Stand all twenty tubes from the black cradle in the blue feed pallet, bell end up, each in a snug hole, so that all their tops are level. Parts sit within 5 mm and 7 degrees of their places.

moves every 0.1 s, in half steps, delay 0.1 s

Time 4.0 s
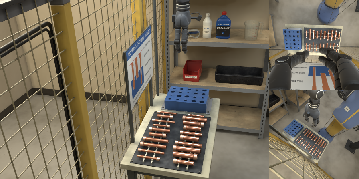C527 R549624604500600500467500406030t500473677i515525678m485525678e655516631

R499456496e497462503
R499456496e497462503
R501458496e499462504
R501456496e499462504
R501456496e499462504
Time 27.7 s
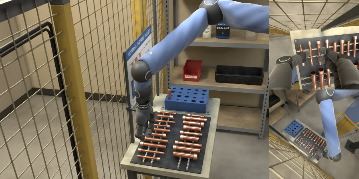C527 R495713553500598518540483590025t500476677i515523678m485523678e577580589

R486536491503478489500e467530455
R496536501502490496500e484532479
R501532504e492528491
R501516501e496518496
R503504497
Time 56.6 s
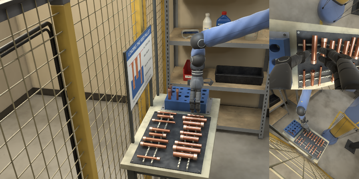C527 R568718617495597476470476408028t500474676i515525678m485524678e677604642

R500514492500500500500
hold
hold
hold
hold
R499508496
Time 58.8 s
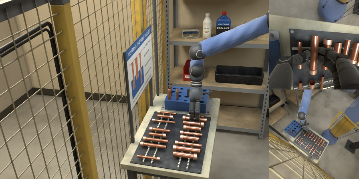C527 R567731614495597476469476408022t500477677i515521678m485522679e672610641

R500498497t500519493i500489496m500486495
Rt500524489i500484493m500481493
Rt500522490
Ri500483494m500481493
hold
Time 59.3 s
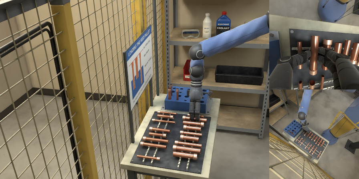C527 R567731614495597476469476408019t500479676i515520677m485520678e672610641

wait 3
R500490497
R500480497
R500464497
R500450497
R495440491501490501500
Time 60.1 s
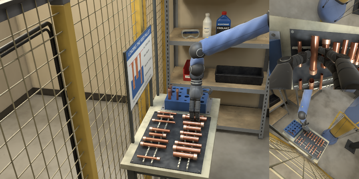C527 R567728613495597476469476408019t500479676i515520678m485520678e673609641

R484442479504476504500e484470501
R468448467508458506500e462470497
R453452454512440510500e441470494
R439460439515420511500e416472487
R430466429518406511500e399468481
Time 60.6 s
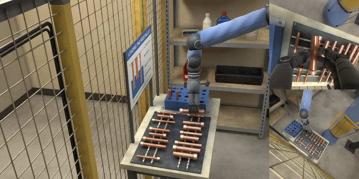C527 R560714608496598480498480402019t500479676i515520678m485520678e667601641

R423468421518396511500e382466475
R423478418518392508500
R420482418518392505500
R420486418518390502500e369464449
R420492418517390498500e368466439
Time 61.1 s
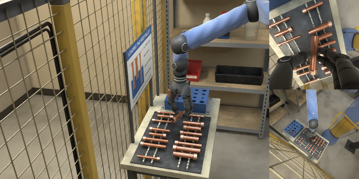C527 R541708589499600494580497439019t500479676i515520678m485520678e637593634

R420496418517390495500e370466429
R422504417516390491500e368474417
R419500420515390489500e374472409
R420508421513392485500e376478402
R427522423514396482500e383494395
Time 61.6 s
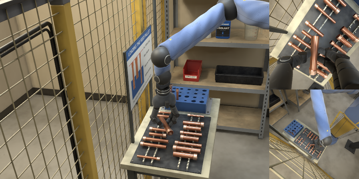C527 R519708568502599510593494535019t500479676i515520678m485520678e602583613

R431522430512406484500e391470386
R443538441509420483500e407474392
R457536458508442488500e432490413
R474540472503462492500
R489544485502480496500
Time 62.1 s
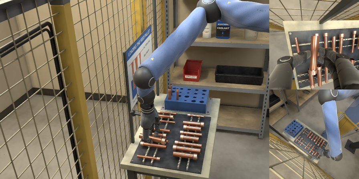C527 R503717552505597522539478589019t500479676i515520678m485520678e575578586

R496532496
R500522494
R502508496
hold
hold
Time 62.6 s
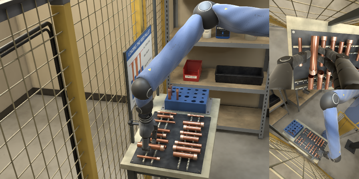C527 R501725550505597523531476592019t500479676i515520678m485520678e572583582

R500500497500498500500
R500504497
R502510496
R502516496
R501516499
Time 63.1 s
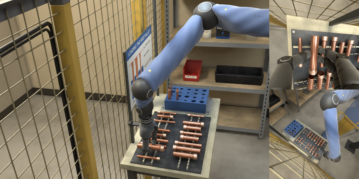C527 R501726550505597523530476592019t500479676i515520678m485520678e572584582

R501514499t500521491i500482493
R500510497
R500506497
R500502497
hold
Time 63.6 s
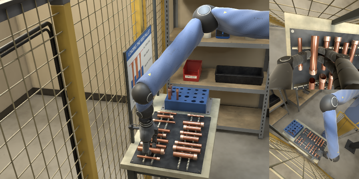C527 R501731550505597523530476592018t500479676i515520678m485520678e571587581

hold
Rt500511496i500491497m500491497
Rt500499500i500499500m500499500
Rt500498500i500501500m500501500
Rt500498500i500502500m500502500
Ri500502500
hold
R500492497m500501500
R500480494
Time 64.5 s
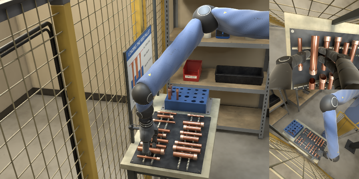C527 R501731550505597523530476592024t500476676i515523678m485523678e571587581

R499462490
R499446487t500499500
R507438493t500498500i500501500
R520436507499498499500
R537440531497496497500
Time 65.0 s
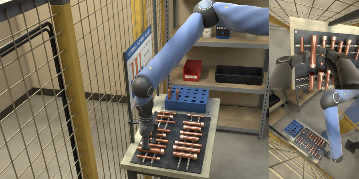C527 R502721549504597523530476592025t500476676i515523678m485524678e573580582

R557446559496492496500
R571454578495492494500
R581462589495492494500e578466580
R586472595495490494500t500500501e587468581
R586478598495490494500e594474580
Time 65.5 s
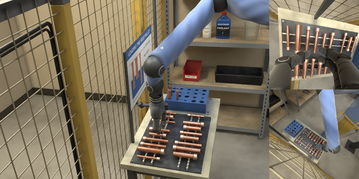C527 R517708565506598520524479595027t500475676i515524678m485524678e589568599

R586486598495490494500e597486577
R584490599495490494500e597490571
R586496600493490495500e597494566
R587502599493490495500
R586508600496490496500
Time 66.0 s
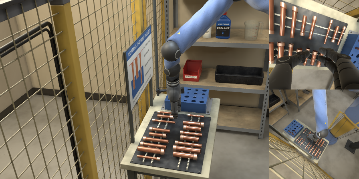C527 R539705591507599515513484598027t500475677i515524678m485524678e615563619

R584518599496492496500
R579528590496492496500e590536548
R573538580496492496500e584556545
R555548561497494497500e558552531
R535554538
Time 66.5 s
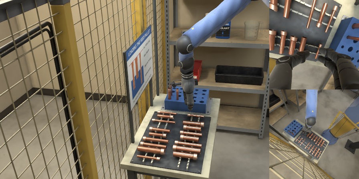C527 R560712617509599511504488599027t500475677i515524678m485524678e640569633

R517548519500498500500
R508536506e507542507
R503520500e505536506
R503508497e503520503
hold
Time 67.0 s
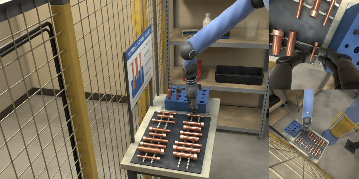C527 R565723623510599510503489599027t500475677i515524678m485524678e645578636

hold
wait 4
R500496497
hold
hold
Rt500503500i500502500m500491500
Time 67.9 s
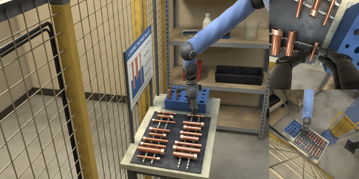C527 R565723623510599510503489599027t500475677i515524678m485524678e645578636

hold
Ri500502500
hold
hold
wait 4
R500508500
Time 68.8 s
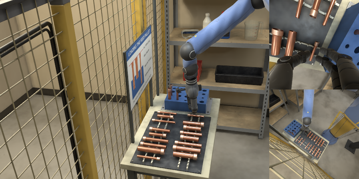C527 R565723623510599510503489599021t500478677i515526678m485515678e645578636

R500520503501502501500
R503528503
R503528503
R503524500
R503520500
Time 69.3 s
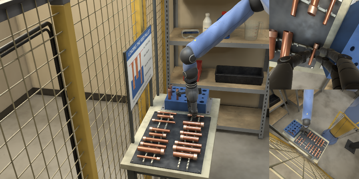C527 R565730624509599511504489599021t500478677i515526678m485515678e644582636

R503516497
R503510497
hold
hold
R500498497
hold
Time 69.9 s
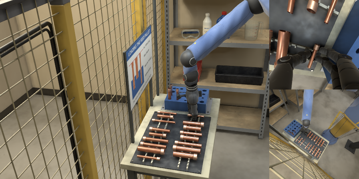C527 R566733625509599511504489599021t500478677i515526678m485515678e644584636

Rt500501500
Rt500501499
Rt500506500i500495500m500495500
Rt500505500
Rt500504500i500495500m500495500
Rt500500499i500495500m500499500
Rt500504499i500498499m500497499
Rt500511496i500493497m500492496
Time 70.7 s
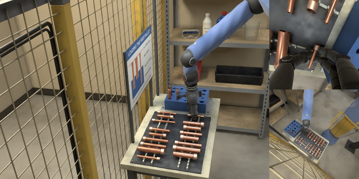C527 R566734625509599511504489599013t500482677i515522678m485511679e644584636

Rt500517493i500489496m500487494
Rt500513495i500491497m500489496
R499490499t500513495m500490496
R497478497m500489496
R492466497t500514494i500491497m500488495
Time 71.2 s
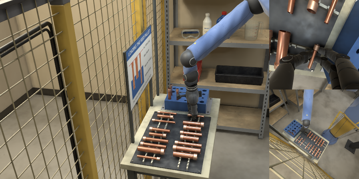C527 R566733625509599511504489599009t500484676i515520677m485510678e643584636

R486458497
R483456496500510503500t500515494i500490497
R486458494501528510500
R492460494499550520500t500515493m500487494e547496514
R496462498499572528500t500516493i500489497m500486494
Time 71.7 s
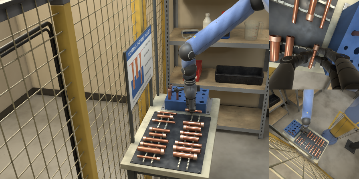C527 R562724624507599510513489598009t500484676i515520677m485511678e646580636

R498464504493590534500t500517492i500489496m500485493
R501466507488602538500
R502472511483606537500e617538521
R502474511476608538500e617538515
R504476513469606537500e614538510
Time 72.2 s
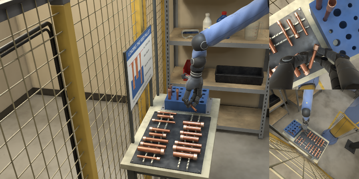C527 R561715626484599506582510556008t500484676i515519677m485511678e671585642

R506480513463606536500e614542507
R506480513459602535500e613542500
R506480516452602533500e609540495
R506482516446600533500e602538491
R506484516442596531500e597536488
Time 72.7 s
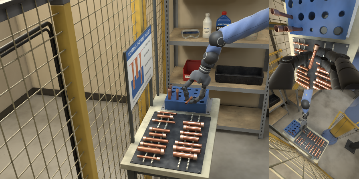C527 R562710630458591501583539459008t500484676i515519677m485511678e699594643

R508486517436592531500e594532485
R508486517431588531500e584528483
R508486517424584529500
R505486517419582527500
R505490517418576526500
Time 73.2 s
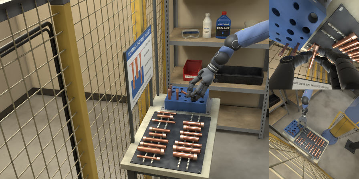C527 R563706636435576496512504401008t500484676i515519677m485511678e721601639

R505490517415572526500
R508490517413566523500e539516486
R506492516411558521500e526514490
R503492516411554521500
R503496516411548518500
